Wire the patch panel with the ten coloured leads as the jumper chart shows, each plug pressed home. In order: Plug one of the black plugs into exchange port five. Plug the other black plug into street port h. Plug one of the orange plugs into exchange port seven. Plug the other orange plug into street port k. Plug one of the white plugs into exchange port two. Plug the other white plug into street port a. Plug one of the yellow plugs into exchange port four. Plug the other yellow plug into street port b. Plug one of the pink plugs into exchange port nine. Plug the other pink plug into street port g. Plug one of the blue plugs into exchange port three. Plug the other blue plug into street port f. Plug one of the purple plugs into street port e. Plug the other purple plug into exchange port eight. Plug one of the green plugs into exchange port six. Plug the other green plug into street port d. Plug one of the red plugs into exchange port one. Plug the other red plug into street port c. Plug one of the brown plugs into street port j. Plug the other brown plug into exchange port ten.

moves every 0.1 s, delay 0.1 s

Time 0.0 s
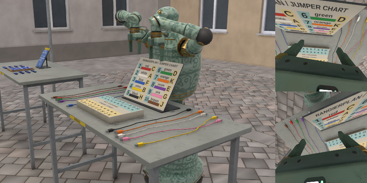C514 R494559755500600500548500412110e469499823 L527561693499600500547500412110e589526662

hold
R501497501 L501496501
R501489501e507485502 L501489501e503488502
R501480501e512473504 L501481501e504478504
R503475501e512472503 L502475501e504474504
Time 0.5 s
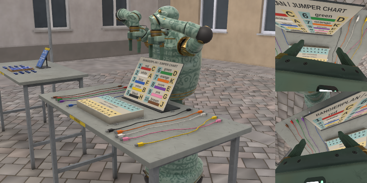C514 R494554755500600500548500412110e472493824 L527556694499600500547500412110e590521663

R501477501e509476502 L502477501e503476504
R499480500e506479502 L500480500e503477503
R499481499e505479501 L498481499e502477503
R500484500e504480500 L499484500e502479502
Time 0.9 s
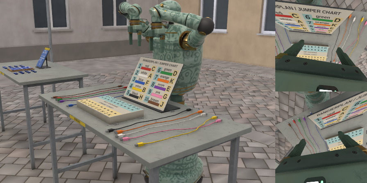C514 R494544755500600500548500412110e475483825 L527547694499600500547500412110e591510664

R500492500e501488500 L500492500e502487501
L500498500
hold
hold
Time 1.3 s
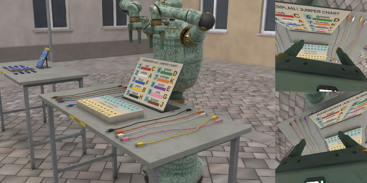C514 R494543755500600500548500412110e475480825 L527545693499600500547500412110e591507665

hold
hold
B502503495
B508509484
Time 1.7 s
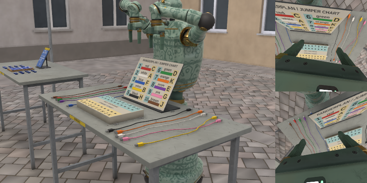C514 R493542755500600500547500412110e476480825 L526545693499600500546500411110e591507664

B514516472
B519521462
B522523457
B522523458
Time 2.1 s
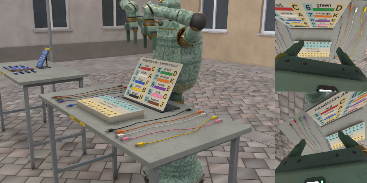C514 R486542752500600500538500407110e476480824 L512545687499600500537500407110e573507651

B518520464
B513515473
B507507486
hold
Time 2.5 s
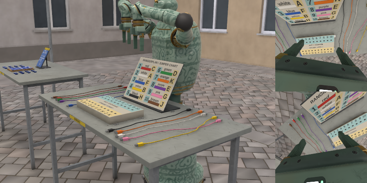C514 R480543750500600500530500405110e476480823 L500545683499600500529500404110e558507643

hold
hold
hold
hold
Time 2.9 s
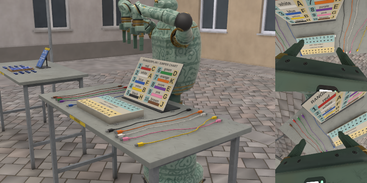C514 R480542751500600500530500405110e476480823 L501545684499600500529500404110e558507643

hold
hold
R491499514500497500500 L515516492510497500492
R481500527500494500500 L528533482520494500484
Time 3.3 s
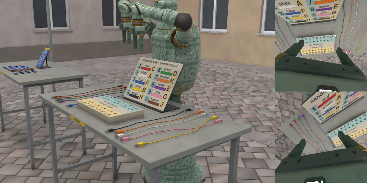C514 R478542754500600500532500405110e475480825 L503548683499600506531506405106e563511641

R479500530500492500500 L533537478522494499500
R478499531500492500500 L534536478521494498492
R478499532500493500500 L534535480519494496500
R478500533500493500500 L534536479517495494492
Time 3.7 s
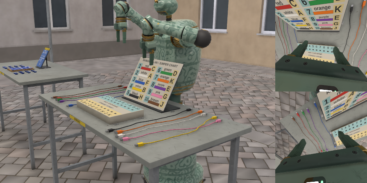C514 R468542767500600499542499409110e471485840 L518564673499592538540535415086e587531640

R478500532501492500500 L534537477515495492500
R478499531501492501500 L533536477513495491492
R480499527500494501500 L530531479510497491500e516510507
R483500524500495500500 L527527482507498491500e510503504
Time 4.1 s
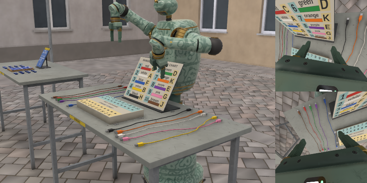C514 R458542782500600499553499415110e471490852 L533581663507581558551547428070e600538645

R484500522501495500500 L525525484506498491491e506492501
R485499520501495500500 L524523487504499491500e502486499
R487499519500495500500e501503507 L523521490503499491500e499485499
R488500518500496500500e501509513 L523520492503499491491e496485498
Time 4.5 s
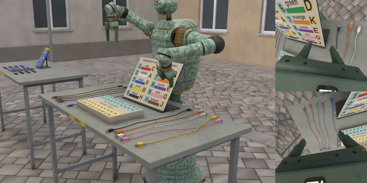C514 R451542790501600500560499420110e471493859 L544592657516574565559545433052e601533645

R492500513500498501500 L531523498503499488500e499489500
L541527506502500484492
R500499500 L547527514501500482500
L549525522500501481491
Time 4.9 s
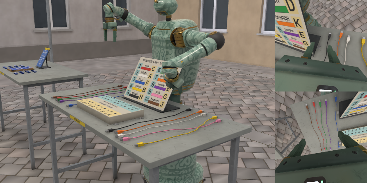C514 R450542792500600500560500420110e471496862 L562604661533566567569532435035e602530645

L544526526497502479500
R500500501 L537530526495503478495
L524538522494504481500
L510545517495504485500
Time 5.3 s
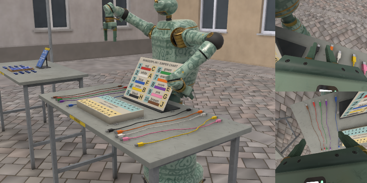C514 R450543793500600500560500420110e471496861 L575617671554557562572508431030e595533643

L501533510497502491500
L499514504498501497500
L500503501
hold
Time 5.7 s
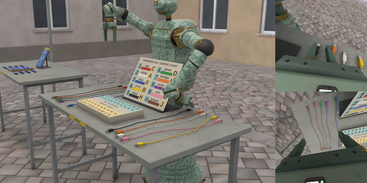C514 R450542793500600500560500420110e471496861 L575626674559554559571500429030e587539641

hold
hold
hold
L495504503
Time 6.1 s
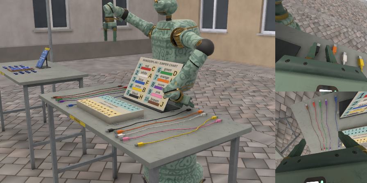C514 R450543793500600500560500420110e471496861 L575626674559555559571500429030e587539641

L491509505500499500500
L494513503
L498515501
L500510500
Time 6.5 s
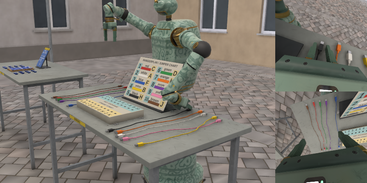C514 R450543793500600500560500420110e471496861 L572632675559554560571500430030e582542640

L501504500500500500470
hold
hold
hold
hold
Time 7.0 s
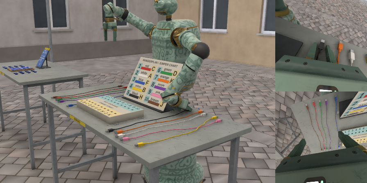C514 R450543793500600500560500420110e471496861 L572633675559554560571500430030e581543640

hold
hold
hold
L502497501499500501500
L514479505498500503500
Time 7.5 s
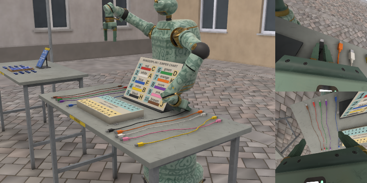C514 R450543793500600500560500420110e471496861 L573632675559555560571500430014e582542640

L527460509496500505500
L532452510494500509500e567459521
R501499501500499500500 L527451506491501512500e573461534
L507456494488501515500
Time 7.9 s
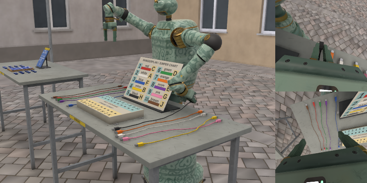C514 R450542793500600500560500420110e471496861 L583616678552566554571502430014e609526650

R500500500 L484463481487501517500
L464476470488502516500
L452489465490501513500e493508493
L447495463490501512500e485515486
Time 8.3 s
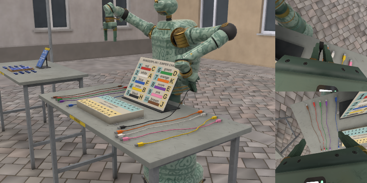C514 R450542793500600500561500421110e471496861 L574602669535585539569505427014e617522656

L445495464489501513500e482514485
L442495472489501514500e477512484
L439495483488501515500e476511485
L439496499488502514500e474511485
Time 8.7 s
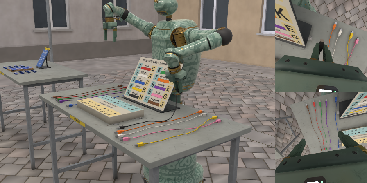C514 R450542793500600500561500421110e471496861 L550600655518595524567506426014e608527648

L439497514488502514500
L440497524489501514500
L443497529490501514500
L444497531490502513500
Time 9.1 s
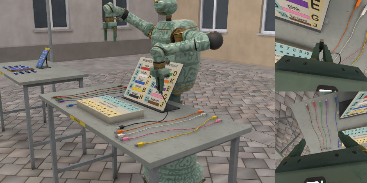C514 R450542793500600500561500421110e471496861 L524598661499600506564505423014e592532642

L443497532489502513500
L444497531489501513500e438511495
L444497532490501513500e436511500
L445496532490502513500e434511507
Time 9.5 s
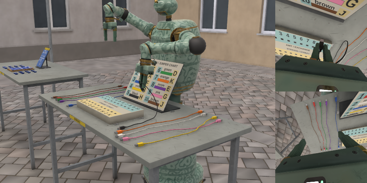C514 R450542793500600500561500421110e471496861 L496597676479597488561504421014e565537639

L445498531489501513500
L445507526487501514500
L449520520487502514500
L462535509491502510500
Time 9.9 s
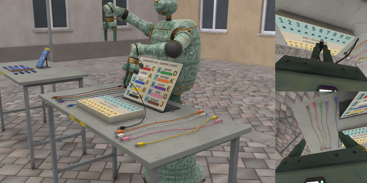C514 R450543793500600500561500421110e471496861 L475599686463589473560501420014e539545646

L476543499496501506500
L488531496
L496512499
L500503500
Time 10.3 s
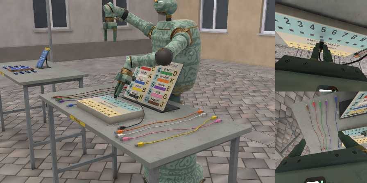C514 R450542792500600500561500421110e471496861 L465613686456584468559501419014e535552649

L501501501499500500500
hold
hold
L499502500500501500500
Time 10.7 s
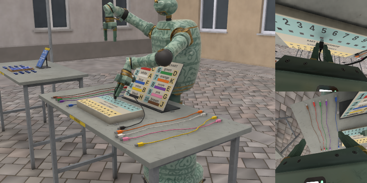C514 R450543793500600500561500421110e471496861 L465613686456584468559500419014e535553649

L499504501500502501500
L500504501501502501500
L500504500
L500506500500500500500
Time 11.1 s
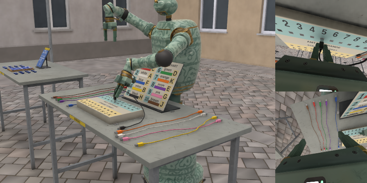C514 R450543793500600500561500421110e471496861 L465615686455584469557501418014e536554649

L501509501
L501507500
hold
hold
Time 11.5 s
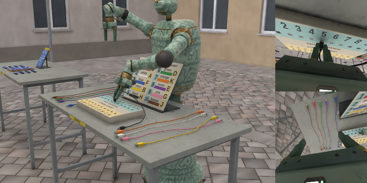C514 R450542793500600500561500421110e471496861 L465617686454583469557501418014e536555650

L500504500
L499510499
L498516498
L498516498
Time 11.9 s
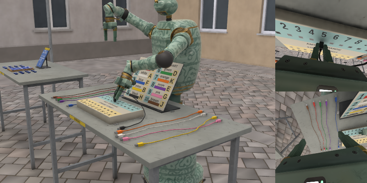C514 R450542793500600500561500421110e471496861 L465618686454583469557501418014e536556650

L498513498
hold
hold
L499515498
L499517498
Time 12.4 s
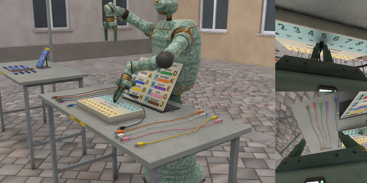C514 R451542793500600500561500421110e471496861 L464619686453582468558501418014e536556650

L498518498
hold
hold
hold
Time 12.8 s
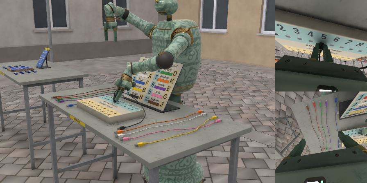C514 R451542793500600500561500421110e471496861 L464620686453582468558501418014e536557650

L501505500
L502498501501500497513
L502496502
L502496502
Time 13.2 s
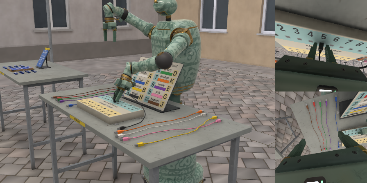C514 R450543793500600500561500421110e471496861 L465619686455584469558500418027e535556650

hold
L502496500e500494498
L508478502500502500500e503486494
L515459503498504499500e507480491
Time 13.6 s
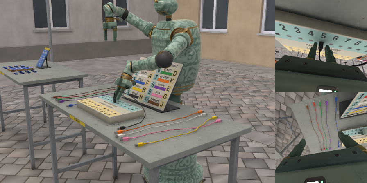C514 R450543793500600500561500421110e471496861 L466615687454584469556500417027e536553649

L515459496491513496500e510480490
L509469487485522494500e512481490
L505476478483525493500e518482489
L503480472483525493500
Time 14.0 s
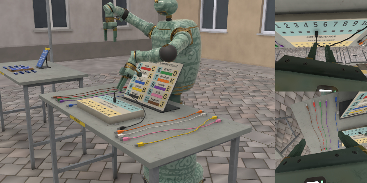C514 R450542793500600500561500421110e471496861 L471600682452581467531480407027e543545644

L503484469482525492500
L504488468481524492500
L503492467481524492500
L504497465481525491500
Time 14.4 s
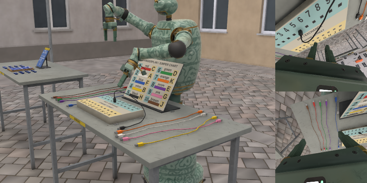C514 R450542793500600500561500421110e471496861 L473595667448577463492452412027e554540640

L504502464480525491500
L504506465480524491500
L504508465480523491500
L504510464480523491500
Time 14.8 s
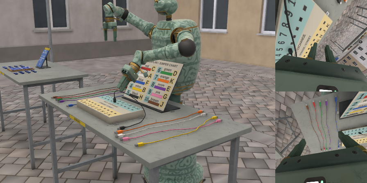C514 R450542793500600500561500421110e471496861 L474597651445573460456433440027e566539639

L504511464480523491500
L504510465479522490500
L504510465479521490500
L504510465479521490500
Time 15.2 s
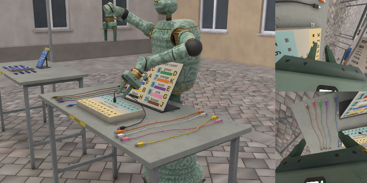C514 R450542793500600500561500421110e471496861 L476602633441568456429430488027e573538639

L504510465478521490500
L505510464478521489500
L505510464478521489500
L504510465478520489500
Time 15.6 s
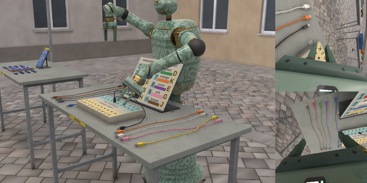C514 R450542793500600500561500421110e471496861 L478607619438563454422444528027e576538639

L504510466477519489500
L504512468477519489500
L503516473477519488500
L502521480478518488500e487506500
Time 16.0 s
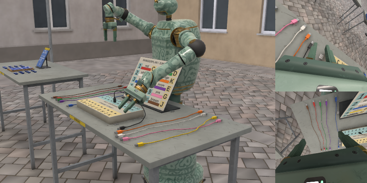C514 R450542793500600500561500421110e471496861 L479614604434557451431479569027e575540639

L501532488481514490500e481511501
L501536494485511493500e479517502
L501526498491507496500
L500509500
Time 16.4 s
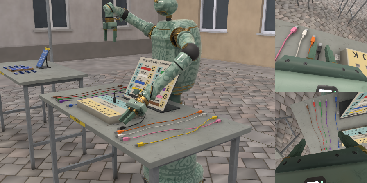C514 R450543792500600500561500421110e471496861 L479626601433555450440500580027e567545639

hold
hold
hold
hold
L500504500
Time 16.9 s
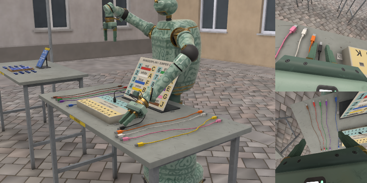C514 R450543793500600500561500421110e471496861 L479627601433554450440500580027e567546640

L500508501500501500500
L500511501
L500511501
L500507501
